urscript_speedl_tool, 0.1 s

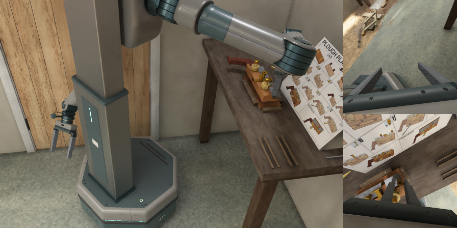R 489 948 1208, 0 100 0, -48 0 -88, 30. L -543 1454 1263, -18 77 -61, -79 26 56, 128. Base. Camera 1845, 2 67 74, 100 -3 0

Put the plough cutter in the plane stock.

speedl(in_tool([-0.001, 0.000, -0.018, 0.00, 0.00, 0.00]), a=5) # right
rq_move(194) # right
speedl(in_tool([0.000, 0.000, 0.000, 0.00, 0.00, 0.00]), a=5) # left
rq_move(0) # left
set_base([0.000, 0.000, 0.00])
